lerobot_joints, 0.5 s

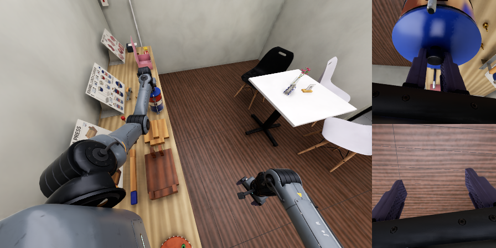R joints 78 5 -103 65 -72 -5 151, 515 -15 89, 0 0 -100, 0 100 0, 94. L joints 28 40 51 56 13 -78 -9, 362 884 197, 16 39 -91, -91 41 1, 25. Torso joints 499. Base. Head 60 54. Camera 197 63 823, 29 51 -81, 87 -50 0
{"right_j1.pos": 78.1, "right_j2.pos": 4.7, "right_j3.pos": -103.3, "right_j4.pos": 65.5, "right_j5.pos": -72.2, "right_j6.pos": -4.9, "right_j7.pos": 151.4, "right_grip.pos": 100, "left_j1.pos": 27.7, "left_j2.pos": 39.9, "left_j3.pos": 50.8, "left_j4.pos": 56.0, "left_j5.pos": 13.2, "left_j6.pos": -78.1, "left_j7.pos": -8.6, "left_grip.pos": 26, "t1.pos": 499.3, "forward.pos": 0.0, "left.pos": 0.0, "turn_left.pos": 0.0, "pan.pos": 60.0, "tilt.pos": 54.1}

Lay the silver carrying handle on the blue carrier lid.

{"right_j1.pos": 78.1, "right_j2.pos": 4.7, "right_j3.pos": -103.3, "right_j4.pos": 65.4, "right_j5.pos": -72.1, "right_j6.pos": -4.9, "right_j7.pos": 151.4, "right_grip.pos": 100, "left_j1.pos": 27.6, "left_j2.pos": 40.0, "left_j3.pos": 51.1, "left_j4.pos": 56.9, "left_j5.pos": 12.9, "left_j6.pos": -78.8, "left_j7.pos": -9.1, "left_grip.pos": 48, "t1.pos": 499.4, "forward.pos": 0.0, "left.pos": 0.1, "turn_left.pos": 0.0, "pan.pos": 59.9, "tilt.pos": 54.0}
